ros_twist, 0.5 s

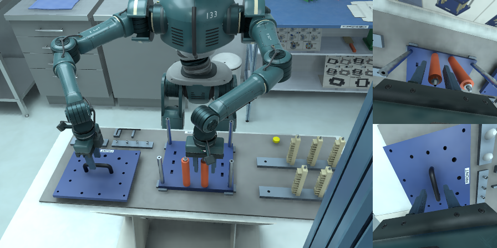R 547 -309 98, 0 0 -100, -100 0 0, 42. L 568 62 110, 0 0 -100, -1 -100 0, 42. Base. Camera 1233 100 901, -74 -10 -67, -10 99 -4

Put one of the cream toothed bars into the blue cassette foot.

right_twist: {linear: {x: 0.000, y: 0.000, z: 0.000}, angular: {x: 0.00, y: 0.00, z: 0.00}}
right_gripper: {position: 0.042}
left_twist: {linear: {x: 0.000, y: 0.003, z: 0.051}, angular: {x: 0.00, y: 0.00, z: 0.00}}
left_gripper: {position: 0.042}
cmd_vel: {linear: {x: 0.000, y: 0.000}, angular: {z: 0.000}}
